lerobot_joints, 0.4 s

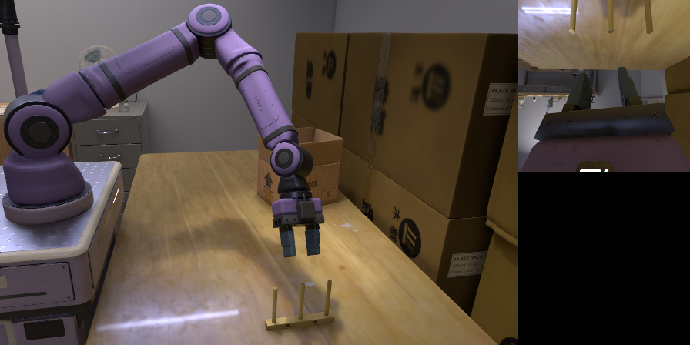R joints -22 61 -53 110 32 20 39, 777 -342 191, -1 -56 -83, 98 16 -12, 44. Camera 546 -993 605, 19 92 -34, 98 -20 2
{"j1.pos": -21.7, "j2.pos": 60.5, "j3.pos": -53.3, "j4.pos": 110.2, "j5.pos": 32.4, "j6.pos": 19.8, "j7.pos": 39.2, "grip.pos": 47}

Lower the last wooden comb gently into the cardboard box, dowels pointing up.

{"j1.pos": -14.5, "j2.pos": 59.6, "j3.pos": -42.4, "j4.pos": 111.1, "j5.pos": 35.8, "j6.pos": 5.0, "j7.pos": 35.8, "grip.pos": 47}
